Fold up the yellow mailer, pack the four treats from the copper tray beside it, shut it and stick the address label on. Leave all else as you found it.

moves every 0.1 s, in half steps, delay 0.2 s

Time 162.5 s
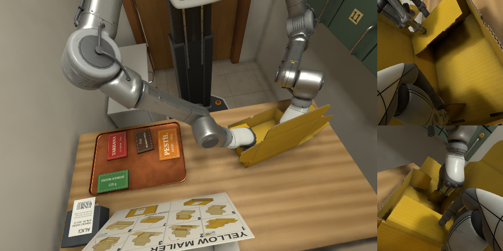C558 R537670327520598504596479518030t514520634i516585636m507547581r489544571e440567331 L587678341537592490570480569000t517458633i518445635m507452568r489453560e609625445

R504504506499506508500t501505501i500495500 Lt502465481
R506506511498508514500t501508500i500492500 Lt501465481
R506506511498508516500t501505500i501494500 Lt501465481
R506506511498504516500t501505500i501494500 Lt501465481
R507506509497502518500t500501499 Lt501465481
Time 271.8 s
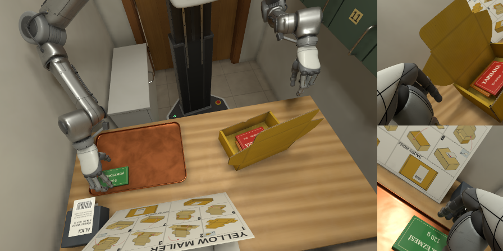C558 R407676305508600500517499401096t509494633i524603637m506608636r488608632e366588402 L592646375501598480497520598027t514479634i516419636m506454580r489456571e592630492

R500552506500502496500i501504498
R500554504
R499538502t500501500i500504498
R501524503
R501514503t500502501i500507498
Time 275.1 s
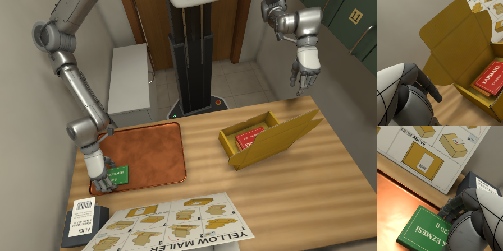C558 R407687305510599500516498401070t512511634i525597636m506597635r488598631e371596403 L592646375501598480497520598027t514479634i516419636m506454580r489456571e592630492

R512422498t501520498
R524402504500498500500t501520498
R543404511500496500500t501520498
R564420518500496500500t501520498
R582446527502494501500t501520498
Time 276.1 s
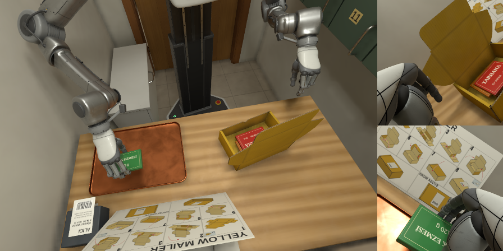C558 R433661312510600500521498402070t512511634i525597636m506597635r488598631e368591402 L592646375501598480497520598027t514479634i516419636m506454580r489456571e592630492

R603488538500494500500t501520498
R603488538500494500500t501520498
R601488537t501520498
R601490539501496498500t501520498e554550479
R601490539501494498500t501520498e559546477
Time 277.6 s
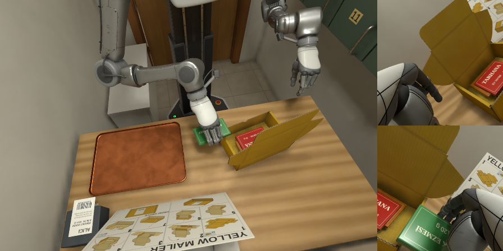C558 R514655337510600502533499406070t512511634i525596636m507597635r489598631e422627388 L592646375501598480496520598027t514479634i516419636m506454580r489456571e592630492

R604502504t501520498e596506477
R604506504498496499500t501520498e596502481
R601516502t501520498e592498486
R592532501t501520498e583496493
R567532500t501520498i500490500
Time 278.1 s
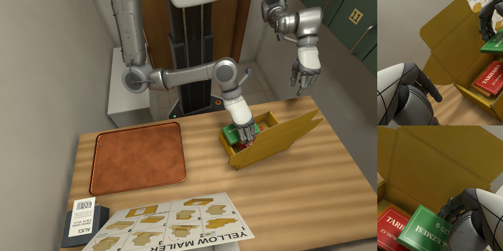C558 R542658338509600502536499407070t512511634i525596636m507597635r489598631e447629382 L592646375501598480496520598027t514479634i516419636m506454580r489456571e592630492

R530518500t501520498
Rt501520498
Rt501520498
Rt501520498
Rt501520498
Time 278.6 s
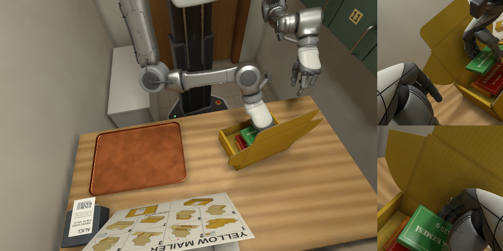C558 R554663338509600502536498407070t512511634i525596636m507597635r489598631e455628382 L592646375501598480496520598027t514479634i516419636m506454580r489456571e592630492

Rt501520498
Rt501520498
R496498500t501520498
Rt502520498
Rt502520498
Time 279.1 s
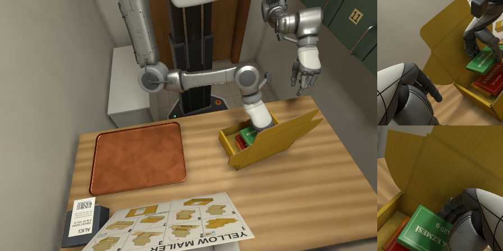C558 R554663337510600502536498407070t512511634i525596636m507597635r489598631e455628382 L592646375501598480496520598027t514479634i516419636m506454580r489456571e592630492

R497498501t502520498
R500502500t502520498
R503520499t502520498
R505540498t502520498
R503552499t502520498
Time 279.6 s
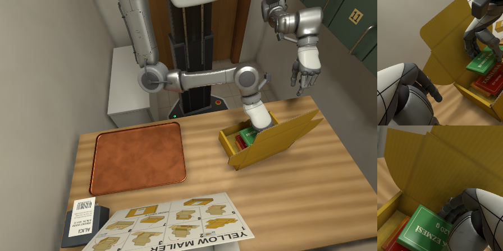C558 R554665337510600502536498407070t512511634i525596636m507597635r489598631e455628382 L592646375501598480496520598027t514479634i516419636m506454580r489456571e592630492

R499552502t502520498
R497542503t502520498
R497530501t502520498
R497518501t502520498
R499510502t502520498e498498495
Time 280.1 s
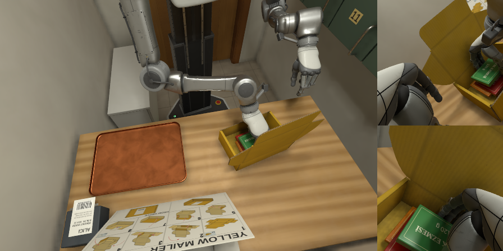C558 R555677337509600502536498407070t512511634i525596636m507597635r489598631e456630385 L592646375501598480496520598027t514479634i516419636m506454580r489456571e592630492

Re499498493
hold
R497498501
hold
Rt502515499i499493500m500494499r500499500
Rt501505500i500498500m500498500
Rt500499500i500501500m500501500r500501500
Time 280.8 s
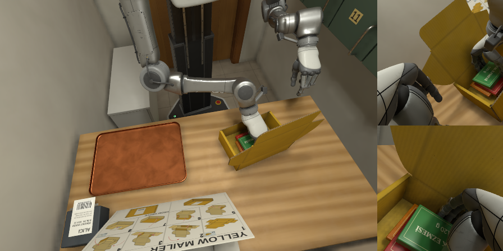C558 R555679337510600502536498407070t512511634i525596636m507597635r489598631e455630385 L592646375501598480496520598027t514479634i516419636m506454580r489456571e592630492

hold
Ri500501500m500501500r500502500
Rt500499500i500501500m500501500
Rt500498500i500503500m500504500r500503500
Rt499493500i500505500m500507500r500505500
Rt499493500m500507500r500503500
Rt499495500m500506500r500501500
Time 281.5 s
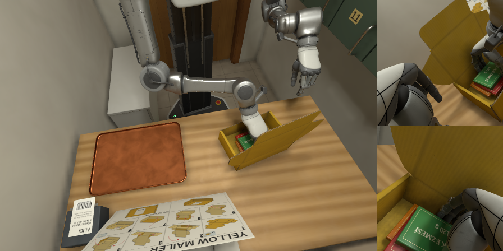C558 R555679337510600502536498407076t511507634i525600636m507599635r489601631e455630385 L592646375501598480496520598027t514479634i516419636m506454580r489456571e592630492

Ri500499500r500498500
R498496499
R498490499i500498500m499502499
R497472501
R497452501m499501499 L499500497
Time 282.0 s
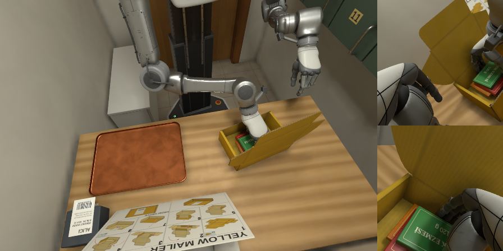C558 R555678337510600502536498407086t510501634i525601636m507605636r489602631e455630385 L592646375501598480496520598027t514479634i516419636m506454580r489456571e592630492

R497426501498498499500 L512506477496500500500
R495406502496496498500m500499500e497488477 L524514452492500499500
R486408507486492497500m501498501e480492481 L531518439492498499500
R478424512476488495500m501496501e463496489 L532518438492498499500
R472442515469486492500e451500497 L530516439490500498500
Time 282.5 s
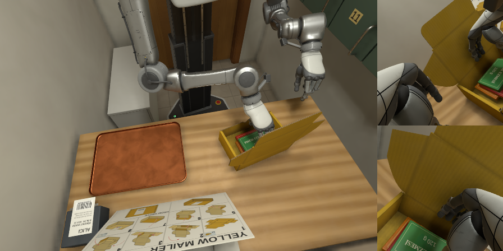C558 R554659337511599497538493408086t510501634i525601636m506605635r489602631e453628382 L597649366501597476496524597027t514479634i516419636m506454580r489456571e594631486

R472452515467486491500m500497500e447500502 L531516439488500497500
R474460515467486491500e448500505 L531516439489498500500
R478462512468488489500e448498505 L532518438489498500500
R482462508469488487500m500499500 L532518438490498498500
R486458503469490485500 L531518439490498498500
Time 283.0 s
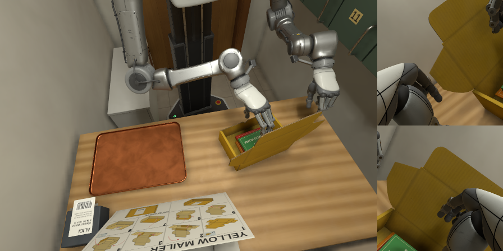C558 R548646339521593471547464419084t510501634i525601636m507601635r489602631e440628382 L605654349501595468495532595027t514479634i516419636m506454580r489456571e597632474

R490454498468492483500 L531518439490498498500
R493452495469492481500 L533518440490498498500
R497450492470492479500e472494499 L534518438490498498500
R499452491472494480500e478494495 L530516443490498498500
R500470496482496486500 L519510465
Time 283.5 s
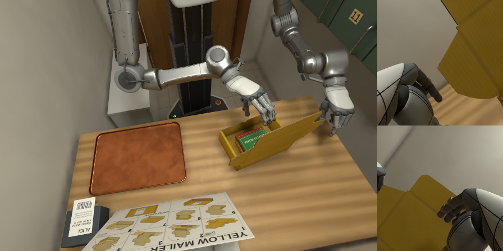C558 R547633337537578449545437437084t510501634i525601636m507601635r489602631e431627384 L614659333502592461495539592027t514479634i516419636m506454580r489456571e599631461

R498488499492498494500
hold
hold
R499500502
L498498499
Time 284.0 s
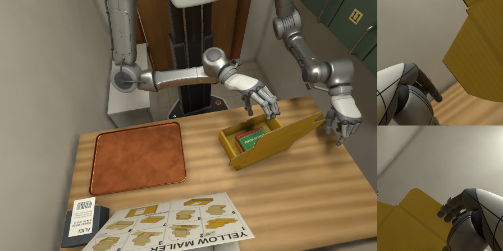C558 R547629336542571443542429443084t510501634i525601636m507601635r489602631e429627383 L617661328503591459494541591027t514479634i516419636m506454580r489456571e599631457

L497498497
R499500502
L498496499
hold
hold
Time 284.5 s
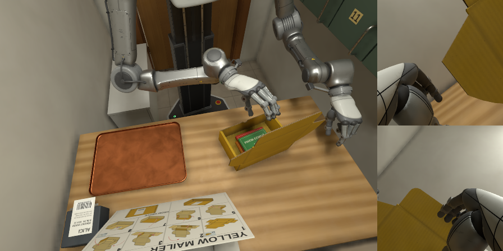C558 R547629336542571443542429443084t510501634i525601636m507601635r489602631e429627384 L616661327503591459494541591027t514479634i516419636m506454580r489456571e599631457

hold
Rt501504501i500503499m500501500
Rt504527503i501515496m500510500r499504500
Rt510559497i502537484m499530498r498518498
Rt515583479i503542477m499553484r495538488
Rt516578464i502532479m498546480r494544479
Rt511549469m499527483r495533479
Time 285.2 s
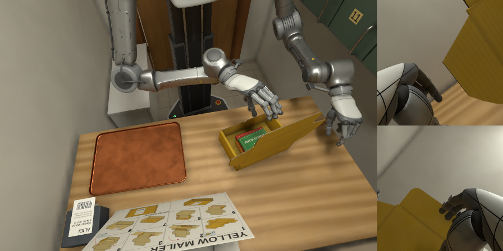C558 R547629336542571443542429443068t517540636i527627627m506622635r488614630e429627384 L617660327503591459494541591027t514479634i516419636m506454580r489456571e599631456

Rt505521482i501509491m499511490r497512491
Rt502506493i501506494m500507493r498507493
Rt501502497m500506495
Ri500502498m500504496 Lt500498500i500497500m500499502
Rt500501500m500501499 Lt503483500i501483499m500500515r500501507
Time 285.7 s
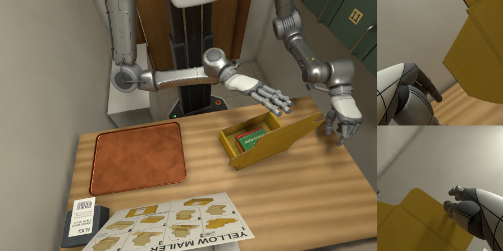C558 R547629336542571443542429443039t530604602i529654606m505663612r481654608e429627384 L617660327503591459494541591027t514479634i516419636m506454580r489456571e599631456

Lt508454493i504451489m498469549r498491536
Lt513432478i509438476m497413548r494447558
Lt513436470i510451475m499391517r492399534
Lt509458473i509474481m501417485r494398496
Lt504482485i505490490r497437475
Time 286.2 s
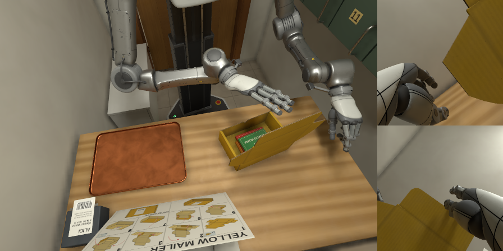C558 R547629336542571443542429443040t530605601i529655604m505665610r481656606e429627384 L616660327503591459494541591029t523426624i522363621m504398637r485430624e599631456

Lt502492492i502495494m500489490
Li500500499m500494494r500495495
R501500492 Li500501500m500495496r500499498
R509504473 Li500497496m500497497r500499498
R517508459 Lm500498498r500500499
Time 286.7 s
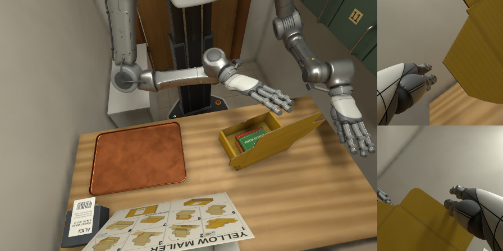C558 R547629336542571443542429443039t530605601i529655604m505665610r481656606e429627383 L617660327503591459494542591037t530396602i528349610m505337612r481344606e599631456

R518510456 Lm500499499
R513518462e517492481
R508528475e510496491
R504532491e506502500
R498526504e501506507 L497498503
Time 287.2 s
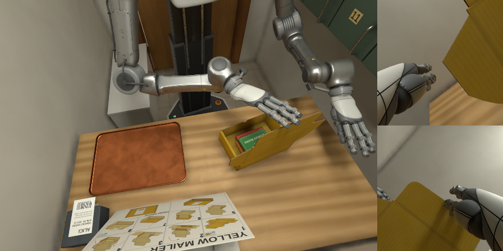C558 R551633326542571443542429443039t530605601i529655604m505665610r481656606e433626379 L617661327503591459494541591038t530395601i528349609m505334610r481344605e599631457

R492518514e498506510
R490514520e494506515
R487516527r500499501e492506518
R486524533502502501500i500498502e488508523
R484530533i500497504r501497504
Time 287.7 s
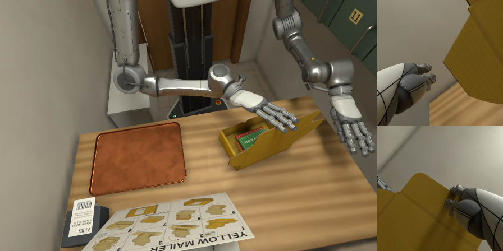C558 R551638328542570442542429444041t530605601i529657602m505666609r481659602e432627383 L616660327503591459494542591038t530395601i528348609m505334610r481344605e599631457

R487534527i500496505
R488532525m500496505
R487526527i500495507r500494508
R486522529i500494508m500494507
R486520529i500493509m500494508r499493510
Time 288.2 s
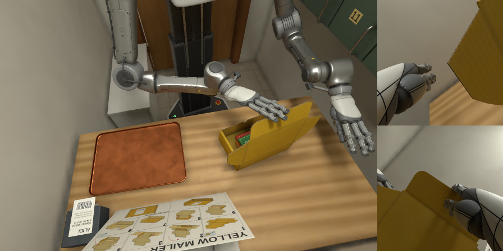C558 R548641336543568440540427445044t530605601i529660598m505670604r481663597e428629389 L616660328503591458494542591038t530395601i528348609m505334610r481344605e599631456

R487528527i500492510m500494508r500490513
R488544525i500492510m499493508r500491511e489504515
R489564521i500491511m499491510r500488514e493504512
R492572514i499491510r500490511
R497564507r500491508
